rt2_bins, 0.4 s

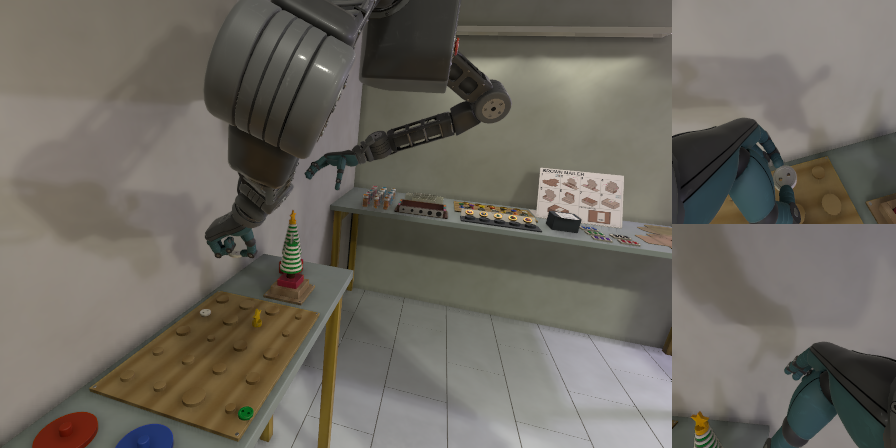R 259 -304 266, 31 52 -79, 95 -20 24, 96, tips 15 -12 123, 21 106 124, 4 106 125, -13 107 122. L 305 162 164, 2 -34 -94, -99 -11 2, 14, tips 17 -26 107, 18 -66 108, 6 -44 63, -10 -42 56. Base. Camera -83 799 479, 24 -92 -30, -96 -27 7

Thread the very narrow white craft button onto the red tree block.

0 128 128 128 128 128 128 0 128 128 128 128 128 128 128 128 128 128 128 128 105 52 142 118 135 90 255 128 128 128 128 128 128 128 128 128 128 128 128 128 128 128
